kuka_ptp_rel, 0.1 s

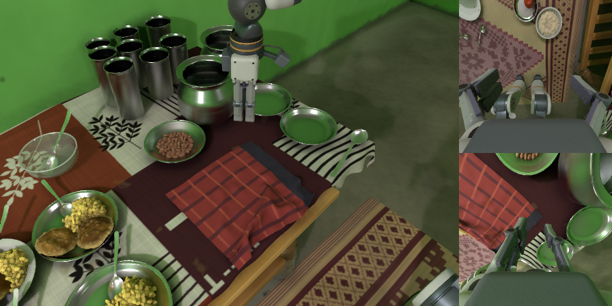R joints 136 122 63 97 -99 -73 22, 169 -602 125, 1 0 -100, -70 -72 0, 33. L joints 126 -3 66 99 88 66 -79, 337 -65 131, 0 0 -100, 0 -100 0, 120. Torso joints 252. Camera 553 -131 612, -40 -56 -72, -80 60 -2

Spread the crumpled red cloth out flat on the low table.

R: PTP_REL {A1 1.29, A2 -4.40, A3 -3.90, A4 -2.18, A5 0.84, A6 2.13, A7 7.42}
R: GRIP(73.2)
